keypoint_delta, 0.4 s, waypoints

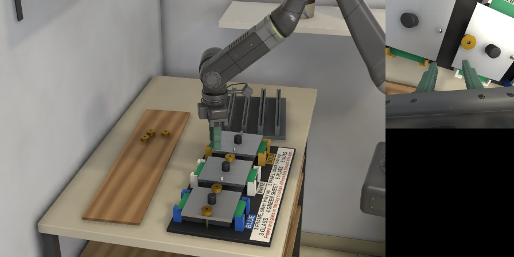R 43 851 1537, 0 100 0, 16 0 -99, 42. Base. Camera 948, -1 47 88, 100 2 0

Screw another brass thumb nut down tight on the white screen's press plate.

R386515591478499492521499507
